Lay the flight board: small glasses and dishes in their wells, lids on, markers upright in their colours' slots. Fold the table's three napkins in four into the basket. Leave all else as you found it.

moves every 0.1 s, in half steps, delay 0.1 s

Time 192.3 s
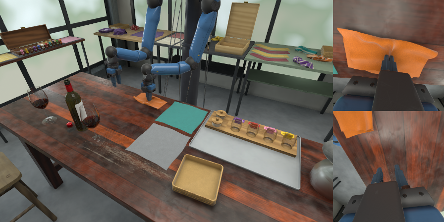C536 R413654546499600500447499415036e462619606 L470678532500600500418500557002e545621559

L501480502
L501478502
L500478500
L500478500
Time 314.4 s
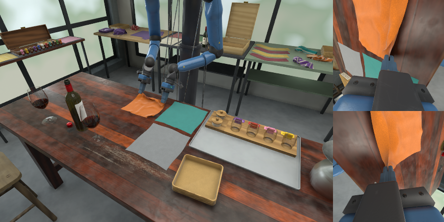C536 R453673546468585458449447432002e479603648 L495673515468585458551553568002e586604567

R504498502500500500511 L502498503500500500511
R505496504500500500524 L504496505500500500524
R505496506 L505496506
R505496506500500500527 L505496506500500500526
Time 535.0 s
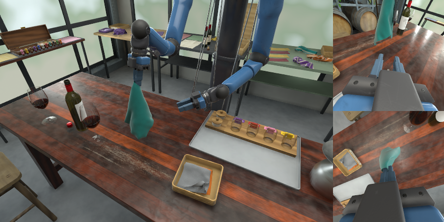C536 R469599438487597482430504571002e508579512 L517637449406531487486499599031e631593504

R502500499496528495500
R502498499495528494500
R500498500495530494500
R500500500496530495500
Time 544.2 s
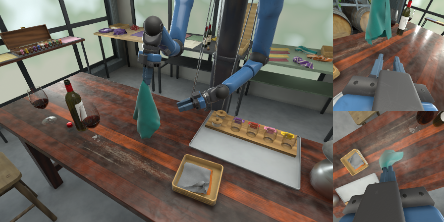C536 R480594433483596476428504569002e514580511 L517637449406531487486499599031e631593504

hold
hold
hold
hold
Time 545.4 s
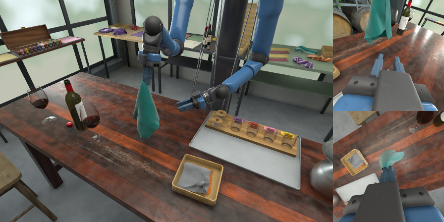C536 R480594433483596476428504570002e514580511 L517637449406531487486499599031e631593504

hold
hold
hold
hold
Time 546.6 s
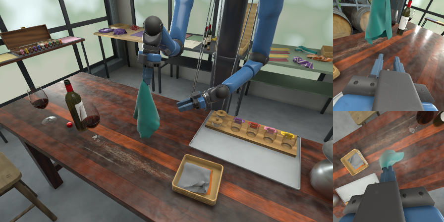C536 R480594433483596476428504570002e514580511 L517637449406531487486499599031e631593504

hold
hold
hold
hold
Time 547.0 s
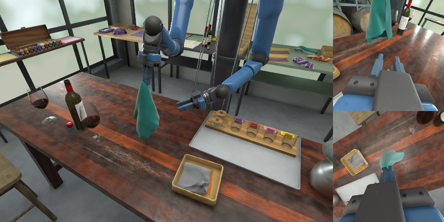C536 R480594433483596476428504570002e514580511 L517637449406531487486499599031e631593504

hold
hold
hold
hold
hold
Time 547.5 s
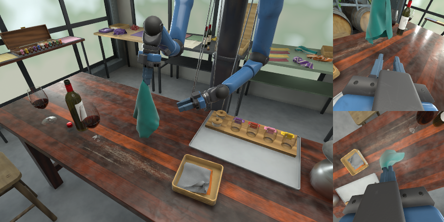C536 R480594433483596476428504570002e514580511 L517637449406531487486499599031e631593504

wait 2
L488500497502500503500
L472502493505500506500
L458504491506500508500
L451506491507500510500
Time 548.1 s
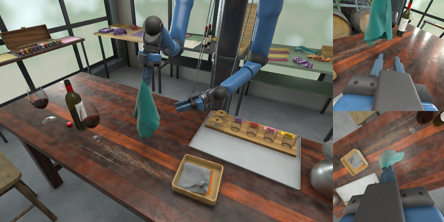C536 R480594433483596476428504570002e514580511 L513637448405528487486497599031e629594502

L448506491508500511500
L449506488508500511500
L448506491507502510500
L448506491509502508500
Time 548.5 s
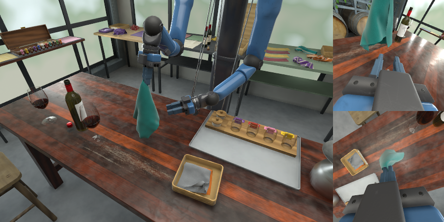C536 R480595433483596476428504570002e514580511 L501639445403521489487490599031e620595495

L450504490509500508500
L453504490507500510500
L462506493505500506500
L472504496502500503500
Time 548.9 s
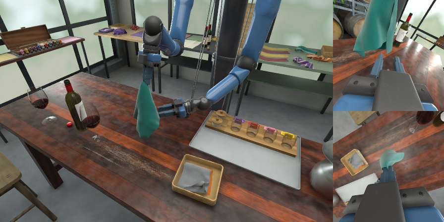C536 R480594433483596476428504570002e514580511 L490640443401514490488483598031e609594487

L479502498
L480502500
L480504500
L479502498
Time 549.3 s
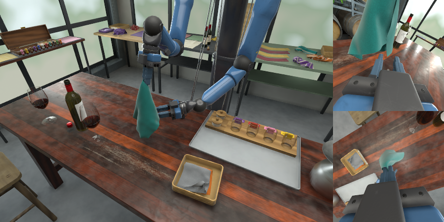C536 R480594433483596476428504570002e514580511 L485641442401513491488482598031e603593484

L479504498
L478502497
L479502498
L477502499
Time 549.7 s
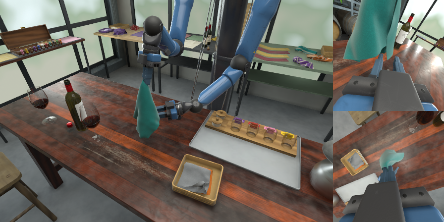C536 R480595433483596476428504570002e514580511 L480641442401513491488482598031e598592482

L480504500
L479502498
L479502498
L479502498
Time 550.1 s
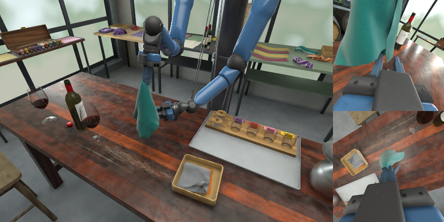C536 R480594433483596476428504570002e514580511 L475642441401513491488482598031e592590479

L479504498
L480502500
hold
L497500500
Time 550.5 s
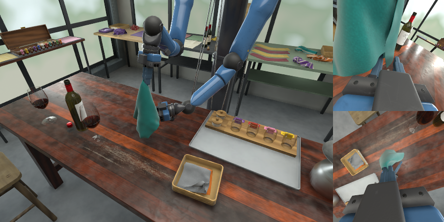C536 R480595433483596476428504570002e514580511 L471643441401513491488482598031e586588477

hold
hold
L501500502500500500491
hold
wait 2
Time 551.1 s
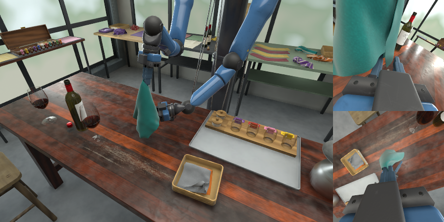C536 R480594433483596476428504570002e514580511 L471643441401513491488482598031e586587477

hold
hold
L501500502500500500489
L500500503
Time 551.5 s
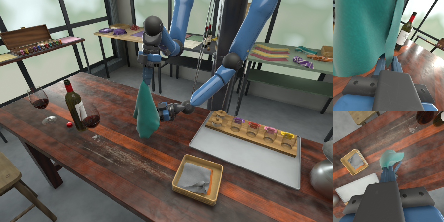C536 R480595433483596476428504570002e514580511 L471643441401513491488482598022e586587477

hold
hold
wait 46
L500498500500500500494
L501498502500500500494
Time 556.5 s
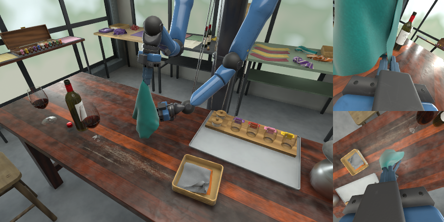C536 R480595433483596476428504570002e514580511 L471643442401513491488482598011e586587477

L500500503500500500494
hold
hold
hold
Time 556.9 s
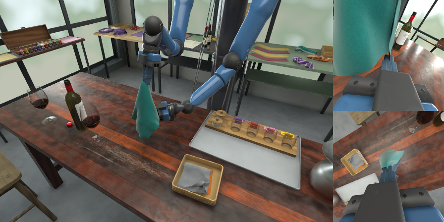C536 R480594433483596476428504570002e514580511 L471643442401513491488482598002e586587477

hold
hold
hold
hold
hold
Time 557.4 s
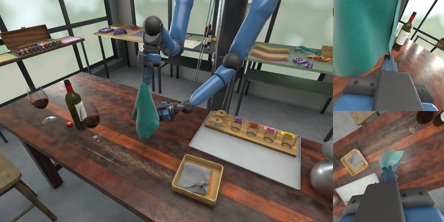C536 R480595433483596476428504570002e514580511 L471643442401513491488482598002e586587477

hold
hold
hold
hold
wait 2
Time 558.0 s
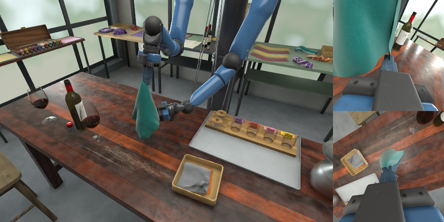C536 R480595433483596476428504570002e514580511 L471643442401513491488482598002e586587477

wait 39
R499500506496506495500 L511496502496502495500
R498500511491514492500 L523492501492500489500
R497500512489516488500 L530488500491498487500
R498500514491516487500 L533486501488498487500
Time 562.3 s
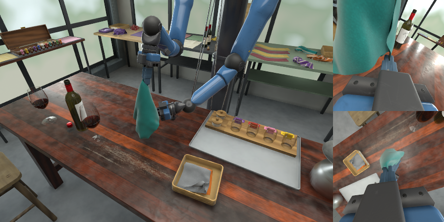C536 R479595434485595474432509573002e513581513 L473642442402517491488485598002e591590479

R497498512491516487500 L533486501488498487500
R497500512491516487500 L533486501489498486500
R494500512491518487500 L532486499489498486500
R496500511491518487500 L532486499488498487500
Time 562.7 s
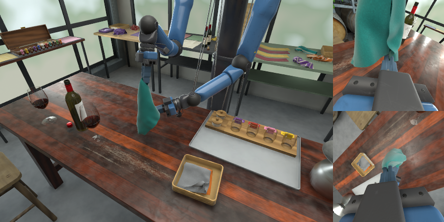C536 R479595437491594469443521580002e512583516 L480639442405527487486495599002e601593485

R497500512489516488500 L530486500487498485500
R497500512489516488500 L529484499488498484500
R497498512491516487500 L529482499487498485500
R497498512489516486500 L529482496485500483500
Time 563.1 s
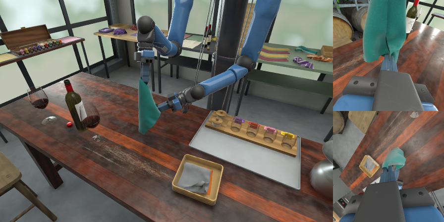C536 R478595440495592462457532584002e512585521 L487636442408536483484506599002e609594489

R496500511489516486500 L528480497484502482500
R496500511491516487500 L526478495484502482500
R498500514491514484500 L526478495485502483500
R499500516491510482500 L525478494485502483500
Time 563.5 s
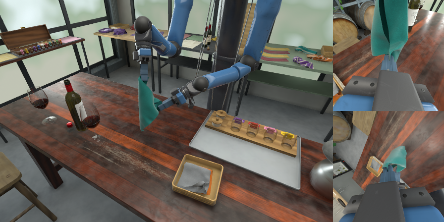C536 R477595442500590456471542586002e511586525 L493632441414546479487520597002e614595491

R497500517491510482500 L524478495485502483500
R497500517491510482500 L524476495485500483500
R497500517491510482500 L525476494485500483500
R499500516493510480500 L525476494485502483500
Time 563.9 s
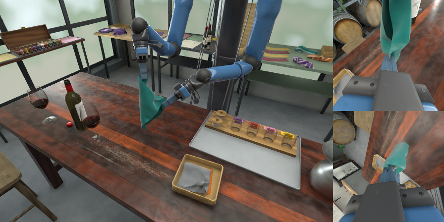C536 R476595446508586449485551585002e511588529 L499626440420554474491532594002e616595493

R499500516493510480500 L525476494484502482500
R497500517491510482500 L524476495483502483500
R497500517490510480500 L524474495484502485500
R499498516490510480500 L522472496485502483500
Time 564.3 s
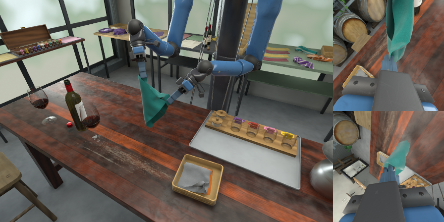C536 R476595449516581443499557582002e511589534 L504621438427561468498544590002e618595493

R497498517491510482500 L519472496486504481500
R497500517493510480500 L518472497487506479500
R499500516493510480500 L518472497490506480500
R499500516491510482500 L516472498489506478500
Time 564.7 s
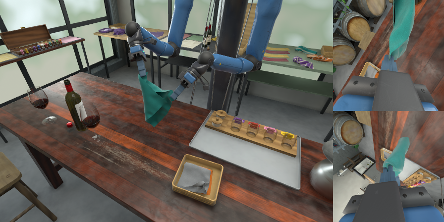C536 R475595453524574437515562577002e511591538 L509615438435567464507553584002e617595493

R500500517491508482500 L513472498489508478500
R503500518492506479500 L513470498491508477500
R504498519492504479500 L516468498491508477500
R505500521492500479500 L513468498490508480500
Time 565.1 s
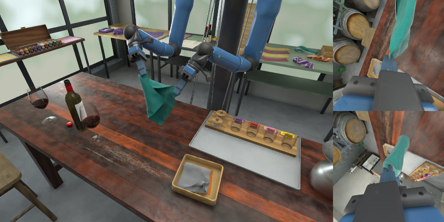C536 R475595456530566431529563572002e513592543 L513609437445574462521557579002e613595491

R507500522492498479500 L513470498490506480500
R508500521492498479500 L515470497489506478500
R508500521493498478500 L515468497489508478500
R508500521493498478500 L513468498489508478500
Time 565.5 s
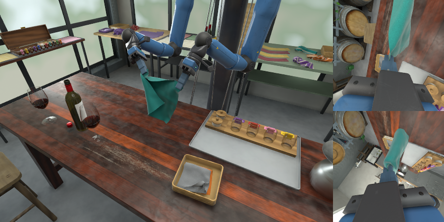C536 R477595461540555427539562568002e514593546 L516602437455579458535559573002e607594489

R508500521493498480500 L513472498490506480500
R509498518494500482500 L512476499493506483500
R506498511496500488500 L507484500496504491500
L504496499499500496500
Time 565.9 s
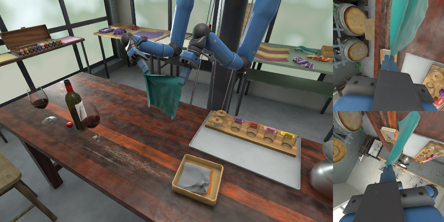C536 R479595466549545425548558566002e515593548 L519596436464582455547558567002e601593487

L502500499
hold
hold
hold
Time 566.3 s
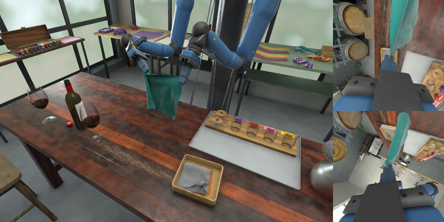C536 R479595466550543425549558565002e516593549 L519595436466582455549557566002e600593486

hold
hold
hold
hold
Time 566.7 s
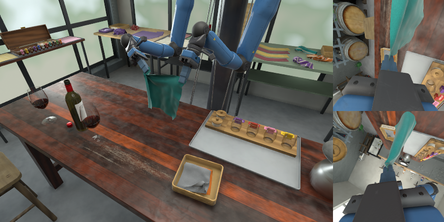C536 R479595466550543425549558565002e515593549 L519595436466582455549557566002e600593486

hold
hold
hold
hold
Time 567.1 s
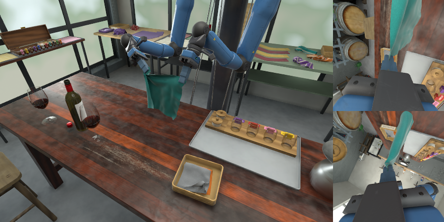C536 R479595466550543425549558565002e515593549 L519595436466582455548557566002e600593486

hold
hold
hold
hold
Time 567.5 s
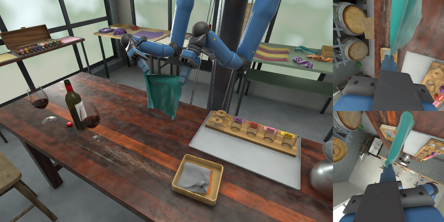C536 R479595466550543425549558565002e515593549 L519595436466582455548557566002e600593486

hold
hold
hold
hold
